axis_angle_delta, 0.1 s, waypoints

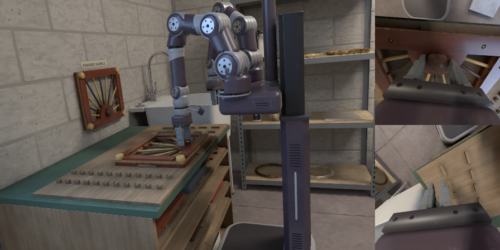R 283 -329 156, -1 0 -100, 29 96 0, 14. L 313 114 63, 1 0 -100, 11 99 0, 58. Base. Camera -188 1314 435, 36 -91 -22, -93 -35 -10

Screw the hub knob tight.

right position: 0.0 0.0 0.0; rotation: -1.00 0.07 -0.01 0.1
left position: 0.0 0.0 0.0; rotation: 0.04 -0.16 0.99 0.8
base: -0.1 0.0 0.0
